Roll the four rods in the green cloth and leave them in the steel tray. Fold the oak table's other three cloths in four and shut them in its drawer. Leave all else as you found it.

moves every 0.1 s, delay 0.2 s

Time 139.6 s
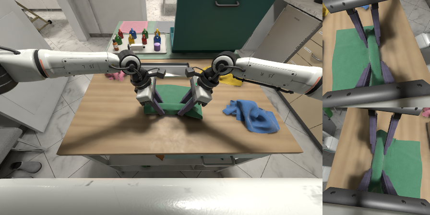C555 R522619328461592495506508599034e607548286 L501619329539592493492496400034e410541301 E500555

R501491493486500500500 L500492492486500500500
R501492492485500499500 L500492491484499500500
R501493492484500499500 L500493491483500500500
R500493492483501500500 L499494492483500500500
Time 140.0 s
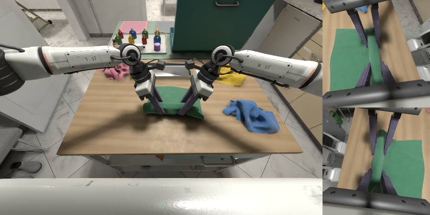C555 R522616325460589478506526596034e602548290 L501616326539589477493478403034e413542302 E500555

R500496493484501500505 L500495493484500500505
R500497494485500500505 L501496494486500500505
R500498496491499500500 L500499496491500500500
R499500498497499500505 L500500499
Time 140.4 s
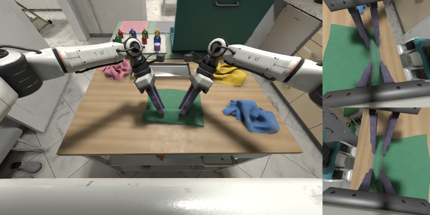C555 R522613322460581457507549587029e595550294 L501613323539581456493454411029e421546304 E500555

R499501499500500499505 L500500500500500500495
R500500500500500500505
R500500501500500500505 L500500501500500500495
R500500500500500500505
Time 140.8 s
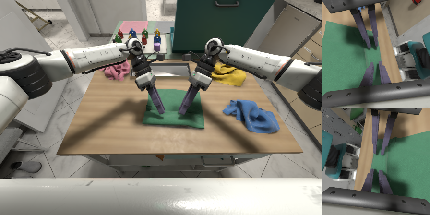C555 R522613321461579452506554584016e594550294 L501613322539578451493450414019e422547304 E500555

R500500500500500500505 L500500500500500500496
R500500500500500500505 L500500500
R500500500500500500505 L500500500500500500497
R500500500500500500505
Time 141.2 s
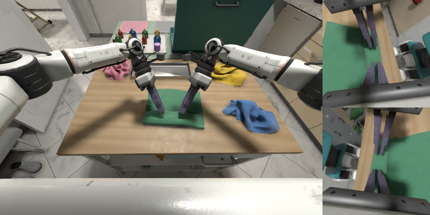C555 R522613321461579452506554584006e594550295 L501613322539578451493449414010e422547304 E500555

R501500502501500500510 L499500502501500500509
R506501509503499498500 L496501510504501502500
R513501517507498495515 L493501519507502505511
R518502524510497493500 L491501527509503507500
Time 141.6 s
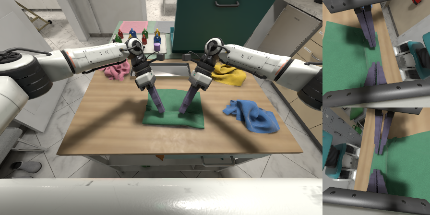C555 R522613322461579453506553585002e593550295 L501613323539579452493451413006e422546304 E500555

R522502528512497492500 L489502532512503508500
R524502532513497492500 L488502535514503509500
R525502534514498491504 L487502538514503509504
R525502534514498490500 L486503539514503510500
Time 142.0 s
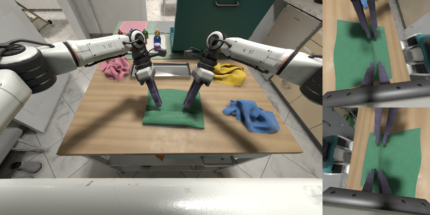C555 R531614333472589465507539592016e593545296 L497614336528589464494464407016e429541306 E500555

R525503533514498490500 L487503537514502510500
R522503530513499491500 L488503534513501509500
R520504526512500492504 L489504530512501509504
R515504521510500493500 L491504524510501507500
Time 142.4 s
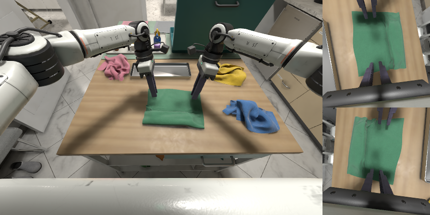C555 R542615348486598483509518598020e592541296 L491615353514598483494483402020e436538306 E500555

R511504515507500494500 L493505517508500506500
R506508510505500495500 L495508511506500505500
R503511506504500497500 L497511507504500503500
R502513504503500498500 L498513504503500502500
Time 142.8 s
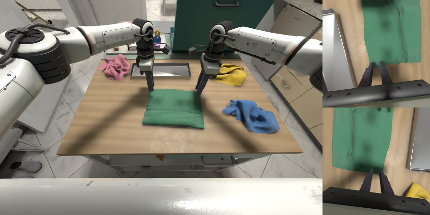C555 R548617356497600496510504599024e592540297 L488617362503600496494496400024e440537306 E500555

R502513502502500498500 L498513502
R501511501 L499511501501500501500
R501508500 L500509500
R500506500 L500506500
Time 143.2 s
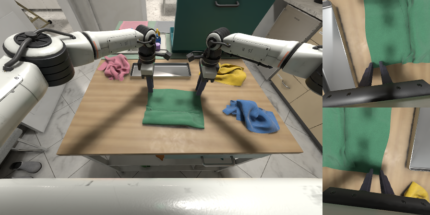C555 R549622357500600500510500600024e592543297 L487622364500600500494500400024e441540306 E500555

R500505500 L500504500
hold
hold
R500503500500500500494 L500503500500500500495
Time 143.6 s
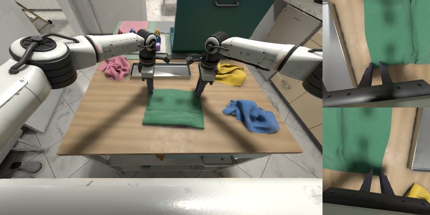C555 R549624358500600500510500600024e591543297 L487624364500600500494500400024e441540306 E500555

R500503499500500500490 L500503499500500500490
R500503499500500500490 L500502499499500500490
R499503498500500500490 L500503499499500500490
L500503499500500500497
R500503499500500500493 L500503498500500500494
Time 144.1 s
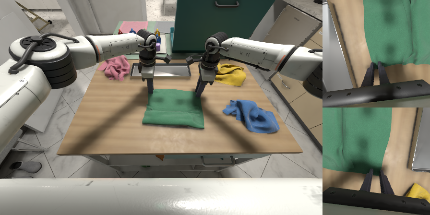C555 R549624358500600500510500600019e592543297 L487624364500600500494500400013e441540306 E500555

R500503498499500500493 L500503499500500500494
R501503498499500500495 L499502499
hold
R500503498 L499503499
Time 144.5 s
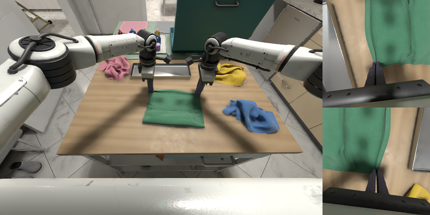C555 R549624357500600500510500600001e592543297 L487624363500600500494500400002e440540306 E500555

hold
hold
L500503499
hold
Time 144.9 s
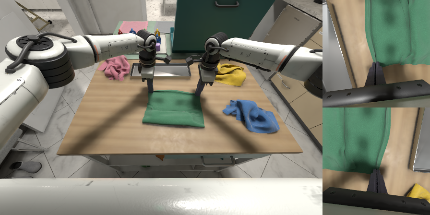C555 R549624357500600500510500600001e592543297 L487624363500600500494500400002e440540306 E500555

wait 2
R501495498501500500500 L500496497501500500500
R501488497503500500500 L500488496503500500500
R500482497505500501500 L499481495504500500500
R500479495505500500500 L499479493505500500500
R500479492505500500500 L500479490505500500500e481478497
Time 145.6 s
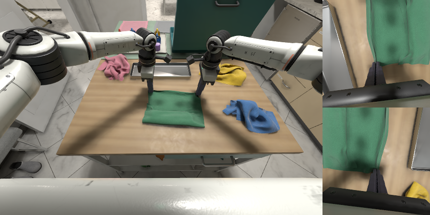C555 R549620355500600505510495599001e596541295 L487620361500600504494504400002e435536306 E500555

R499480487505500500500 L500478485505500500500
R500481482506500500500e520487488 L499477478506500500500
R499482477506500500500 L499478473506500500500
R499485475506500500500 L499483471505500500500
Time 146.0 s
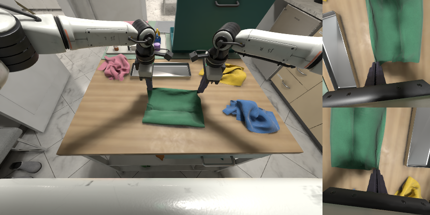C555 R549611350500599514510486599001e604536290 L486610354500599514494514401002e425526305 E500555

R499490474505500500500 L499488470505500500500
R499495474504500500500 L499493469504500500500
R499498474504500500500 L499497469503500500500
R499499473503500500500 L499499468503500500500
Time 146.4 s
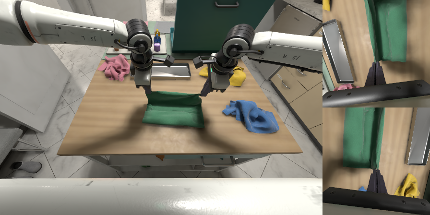C555 R548606338500597522510478597001e611534284 L486604341501597522494522403002e417518302 E500555

R499499472502500500500 L499500468503500500500
R499500472502500500500 L498500469502500501500
R498501473 L498500470501500501500
R498504474e505499494 L499503471e499495498
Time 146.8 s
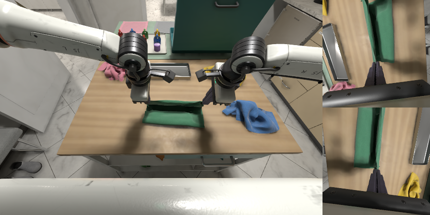C555 R548606326500596527510473596001e616534279 L485604327500596527494527404002e414515300 E500555

R499507475e504500495 L499507473499500500500e501497499
R499511476498500500500e503503496 L499513474498500500500e502502501
R499514477 L499516476498500500500
R499516480498500500500 L499518479497500500500
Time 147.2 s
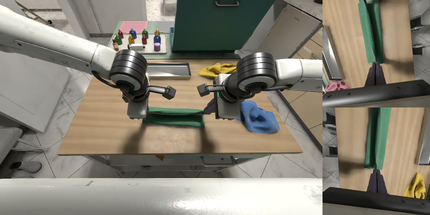C555 R547608315500596527510473596001e618534276 L484606315500596527494527404002e414514299 E500555

R499515483498500500500 L499517483497500500500
R500514487498500500500 L500516487498500500500
R500513490498500500500 L500515489498500500500
R499512492498500500500 L500514492498500500500
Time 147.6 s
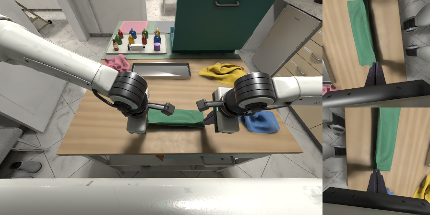C555 R546615307500597524510476597001e619537276 L484614307500597524494524403002e415518301 E500555

R499512493498499500500 L499513493498500500500
R500510494498500500500 L500511495
R500507496 L500509495499500500500
R500504498
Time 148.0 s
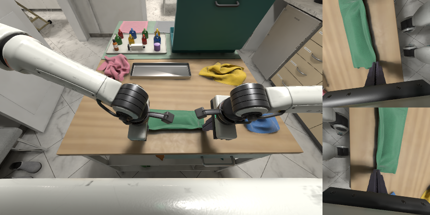C555 R546620304500598521510479597001e619540276 L483620304500598521494521402002e416522302 E500555

hold
L500500500
R500500500
hold
R500502499 L500502499
R500503497 L500503497
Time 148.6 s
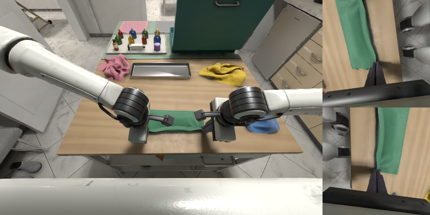C555 R546621303500598521510479597001e618540276 L483621303500598521494521402002e416523302 E500555

R500503496 L500503496
R500503497500500500517 L500503497500500500516
R500502498 L500502498
hold
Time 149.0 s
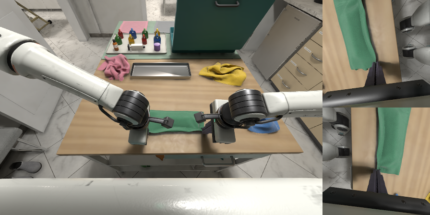C555 R546622302500598521510479597001e619541276 L483622302500598521494521402002e417524303 E500555

hold
hold
hold
R500499500500500500508 L500499500500500500508
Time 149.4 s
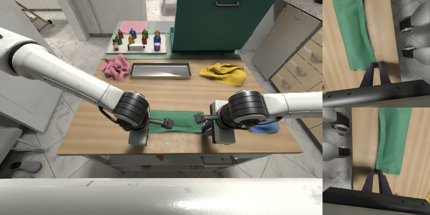C555 R546622302500598521510479597018e619541276 L483622302500598521494521402018e417524303 E500555

R500492499 L500492500
R500485499500500500509 L500485499500500500509
R500482499 L500482498
R500482499500499500512 L500482499500500500512e498485496
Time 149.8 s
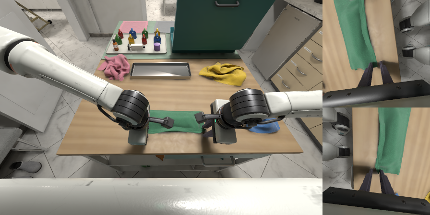C555 R546619302500598521510479597035e619540275 L483619301500598521494521402035e416522302 E500555

R497488501499499501500 L502489501499501499500
R493495504498499503513 L506495505498501497513
R489499509497499505500 L509498510497501494500
R485499512496498507512 L513499513496501492512
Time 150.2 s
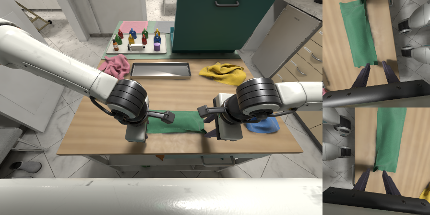C555 R545614302498598520509481598060e619537275 L484614302502598519494520402060e415518301 E500555

R480499514495498510500e499498502 L516500515495502490500
R478500516494498511513 L519500518494502489513
R477499517494498512500 L520499519494501488500
R477499517494498512512 L520499519494501488512
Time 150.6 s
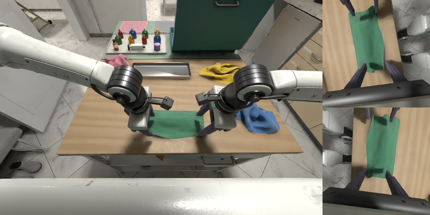C555 R537613308484598512509489599085e618537277 L492613309517598511494513401085e409522300 E500555

R478499517495498511500 L519499519495501489500
R479499516496499511513 L517500517496501490513
R483500512496500509500 L514499514496501491500
R487500509497500507500 L510499511497500493500
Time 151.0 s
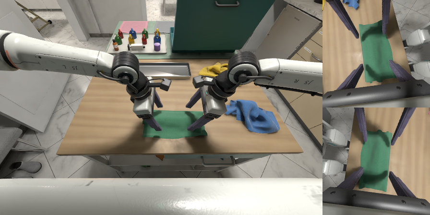C555 R527613316467594503507499600110e616541279 L500613317533594503493505400110e407529300 E500555

R493500505 L506500506499500496500
hold
hold
hold
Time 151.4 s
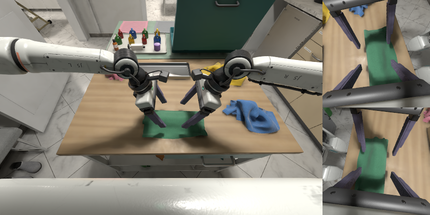C555 R523613318461592501507502600110e614542281 L503613320539592500493502400110e407532300 E500555

R500506500500500500496 L499506501500500500496
R499512500500500500492 L498512501500500500492
R497517501 L497516500
R497518501500500500491 L497518501500500500488
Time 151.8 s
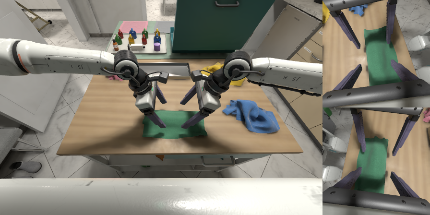C555 R523615318461592501507502600107e614543281 L503615320539592500493502400110e407534300 E500555

R498516501 L497517501
R499513501500500500490 L499513501500500500478
R499507501 L499507501
R499502502500500500490 L499502502500500500468
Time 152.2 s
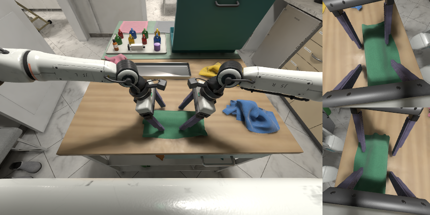C555 R522622319461592501507502600088e612547282 L502622320539592499493502400110e407538300 E500555

hold
R500500502500500500490 L500500503500500500489
R500500503 L500500503
R500500503500500500490 L501500502500500500490
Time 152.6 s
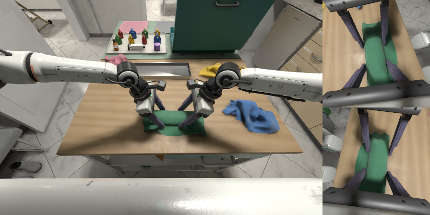C555 R522623320461592500507502600068e612547282 L501623321539592499493502400068e407538300 E500555

R500500502 L500500502
R500500502500500500490 L500500503501499500490
R500500503 L500500503
R500500502500500500490 L500500502500500500490
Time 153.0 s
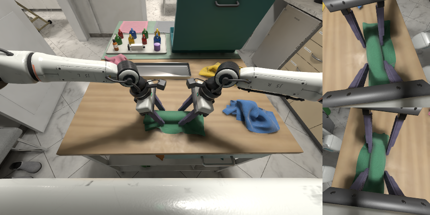C555 R522623321461592500507502600048e612547282 L501623322539592500494502400048e407538300 E500555

R500500502 L500500503
R500500503500500500490 L500500502500500500490
R500500503 L500500502
R500502502500500500490 L500501503500500500490
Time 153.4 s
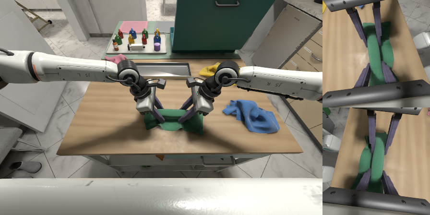C555 R522623322461592501507502600035e611547283 L501623323539592500494502400035e407538300 E500555

R501502502500500500490 L501500503500500500490e502497501
R501503501500499500490 L501500501500500500490
R500503500500499499490 L501500501500500500490
R500503498500500499490 L501500499500500500490
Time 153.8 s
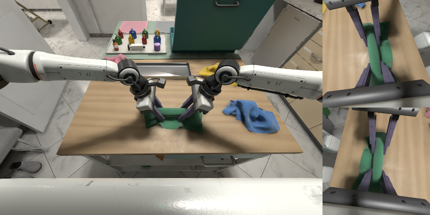C555 R522622323460592501507502600033e611547283 L501623324539592500494503400034e408538300 E500555

hold
hold
hold
hold
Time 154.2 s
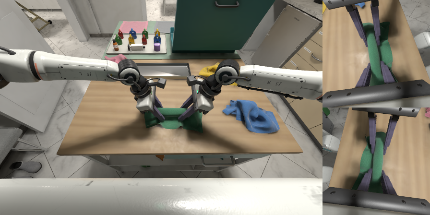C555 R522622323460592501507502600033e611547283 L501623324539592500494503400033e408538300 E500555

hold
hold
hold
hold
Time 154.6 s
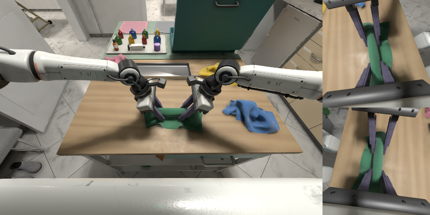C555 R522622323460592501507502600033e611547283 L501623324539592500494502400033e408538300 E500555

hold
hold
hold
hold
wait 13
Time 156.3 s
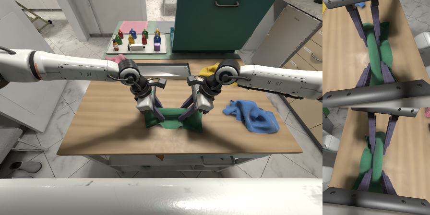C555 R522622323460592501507502600033e611547283 L501623324538592500494502400033e408538300 E500555

hold
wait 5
L500500501500501499500
hold
hold
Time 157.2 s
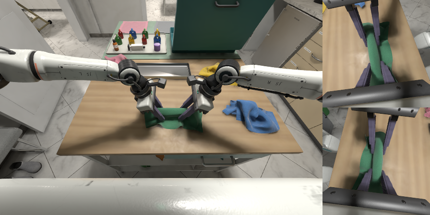C555 R522622323460592502507501600033e611547283 L501623324539592500494502400033e408538300 E500555

hold
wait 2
R500500499501499499500 L500496501503500500500
R500496500504499499500 L501492502505500500500
R500492501506499500500 L500489503507500500500
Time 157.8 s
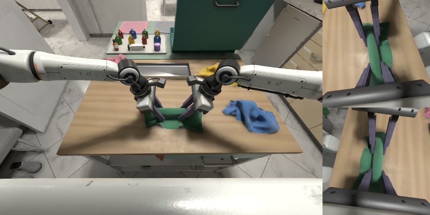C555 R522622323460592502507501600033e611547283 L501623324539592500494502400033e408537300 E500555

R499489503508499500500 L500487505508500499500
R498488507510499500500 L499486509510500499500
R497487512511499500500e502492499 L498485513512500499500
R496486518513499500500 L496484519514500499500
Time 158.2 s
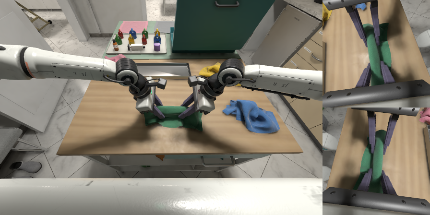C555 R522618325461591512507490599032e614545281 L501618326539592510494513401033e406533299 E500555

R494486524515499499500 L495484524516499499500
R493486526516499499500 L494484527516499499500
R493487526516498500500 L494484526515499499500e494494496
R494489522513498500500 L495486523513499499500
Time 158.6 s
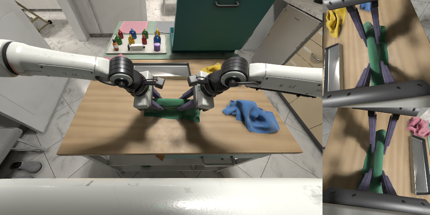C555 R520612334462587531506469595032e613543281 L499612335539587530495535406033e403530298 E500555

R495492517510499500500 L496489518511500499500
R497496509506500500500 L498494510
L500498503502500500500
R500501499 L501499500501500500500
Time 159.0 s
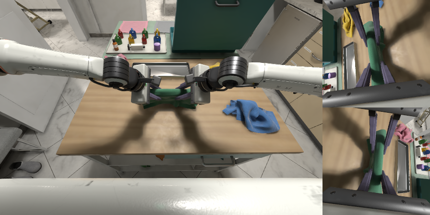C555 R518606343461580547504451587032e613543282 L497606344539580545496550414033e401529297 E500555

hold
hold
R499501500
hold
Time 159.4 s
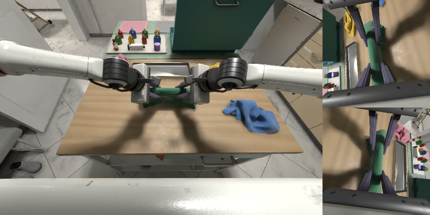C555 R518606343461579547505451587032e613543282 L497606344539580545496551414033e401529297 E500555

hold
hold
hold
hold
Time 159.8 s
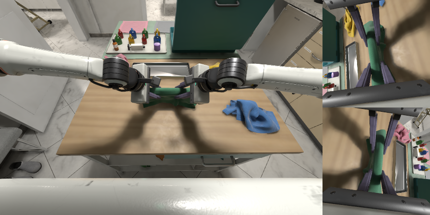C555 R518606343461579547505451587032e613543282 L497606344539580545496551414033e401529297 E500555

hold
hold
hold
hold
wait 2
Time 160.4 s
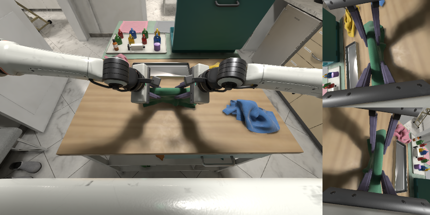C555 R518606343461579547505451587032e613543282 L497606344539580545496551414033e401529297 E500555

hold
hold
hold
hold
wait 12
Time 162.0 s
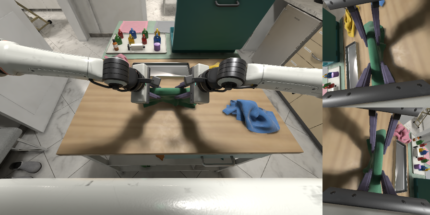C555 R518606343462579547505451587032e613543282 L497606344539580545496551414033e401529297 E500555

hold
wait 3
R497500510501499500500 L499498511502500499500
R495499521502499500500e492496508 L497497523
R494498529502499500500 L495497531503500499500
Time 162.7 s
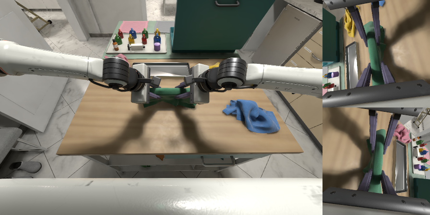C555 R518606345461579548504450586032e612543283 L497606346539580546496551414033e401529297 E500555

R494497534503499499500 L495496535504499499500
R493497538503499499500 L494495539504499499500
R492496542504499500500 L493495543505500499500e508498504
R492497544505500500500 L493495545505499499500
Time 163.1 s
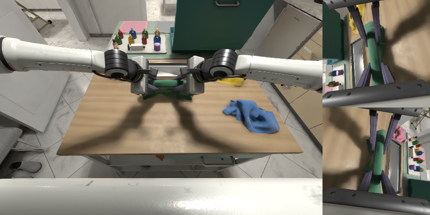C555 R516605360461577551503446584032e606543288 L495605360539578549497554416033e403530298 E500555

R492496545505500499500 L493494546505499500500
R492496545505499499500 L493494546505499499500
R492497545505499499500 L493495545505499499500
R492498543504499499500 L493496543505499499500
